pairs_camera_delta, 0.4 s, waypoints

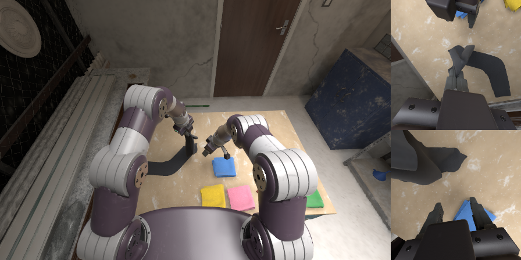R 76 114 940, -23 43 87, 69 -56 46, 60. L -42 14 883, 15 43 89, -61 75 -26, 5. Base. Head 0 52. Camera 1783, 0 -62 -79

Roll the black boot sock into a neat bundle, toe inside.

R: position x=+0 y=+0 z=+0 rotation rx=+0.0 ry=+0.1 rz=+0.4 | L: position x=-16 y=+14 z=+8 rotation rx=-0.6 ry=+0.3 rz=+1.1 grip=+2 | base forward=+0 left=+0 turn_left=+0.0
